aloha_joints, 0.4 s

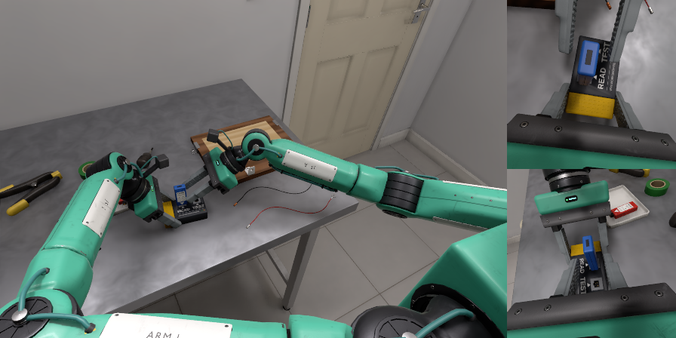R joints 57 -18 -55 56 -111 55 -38, 610 359 73, 3 83 -56, 100 -4 -1, 38. L joints 77 65 -90 82 -61 72 -84, 599 410 20, -2 -54 -84, -100 3 0, 65. Torso joints 609. Camera 51 445 707, 65 -30 -70, -37 -93 6
[1.346, 1.143, -1.568, 1.430, -1.059, 1.253, -1.466, 0.59, 0.995, -0.309, -0.956, 0.975, -1.939, 0.965, -0.658, 0.35, 0.609]

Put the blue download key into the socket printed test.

[1.332, 1.139, -1.576, 1.429, -1.065, 1.237, -1.469, 0.50, 1.102, -0.297, -1.159, 0.898, -1.724, 0.826, -0.657, 0.35, 0.608]
